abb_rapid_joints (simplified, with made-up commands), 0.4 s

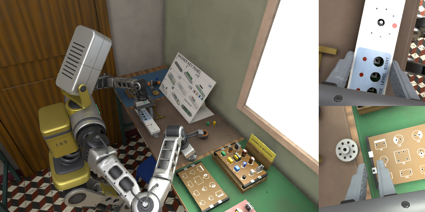R joints 73 77 -64 126 -106 82 48, 427 -311 133, 43 0 -90, 0 -100 0, 17. L joints 52 43 -56 114 -102 87 -28, 391 99 33, -1 -38 -93, -100 -1 1, 56. Torso joints 334. Base. Camera 27 -795 932, 34 69 -64, 90 -45 0
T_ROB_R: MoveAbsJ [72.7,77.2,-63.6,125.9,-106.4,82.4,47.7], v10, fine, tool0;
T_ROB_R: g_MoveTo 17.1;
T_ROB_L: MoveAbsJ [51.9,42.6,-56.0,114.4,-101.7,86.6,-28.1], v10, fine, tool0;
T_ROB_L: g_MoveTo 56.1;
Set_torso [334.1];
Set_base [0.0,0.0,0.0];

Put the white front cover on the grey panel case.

T_ROB_L: MoveAbsJ [51.3,42.6,-56.4,114.0,-102.5,85.8,-28.6], v20, fine, tool0;
T_ROB_L: g_MoveTo 46.1;
